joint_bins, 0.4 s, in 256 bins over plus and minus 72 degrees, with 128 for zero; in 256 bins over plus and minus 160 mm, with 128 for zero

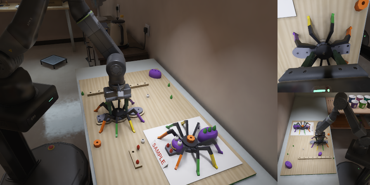R joints -16 49 98 0 34 -105, 509 61 854, 0 0 -100, -86 -51 0, 64. Torso joints 503. Base. Camera 708 -548 1399, -14 81 -57, 98 19 2

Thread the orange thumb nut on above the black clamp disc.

135 116 131 128 137 112 148 128 128 128 128
